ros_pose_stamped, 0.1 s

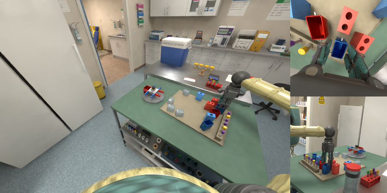R 544 -730 100, -1 -1 -100, 78 -63 0, 49. Base. Head -12 40. Camera 134 -35 640, 75 -15 -64, -20 -98 -1
pose: {position: {x: 0.5444, y: -0.7303, z: 0.0997}, orientation: {x: 0.902, y: 0.432, z: -0.006, w: 0.001}}
gripper: {position: 0.0486}
base: {forward: 0.0000, left: 0.0000, turn_left: 0.000}
head: {pan: -0.201, tilt: 0.694}

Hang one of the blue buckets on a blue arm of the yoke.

pose: {position: {x: 0.5445, y: -0.7305, z: 0.0855}, orientation: {x: 0.903, y: 0.430, z: -0.006, w: 0.001}}
base: {forward: -0.0002, left: 0.0000, turn_left: 0.000}
head: {pan: -0.199, tilt: 0.694}
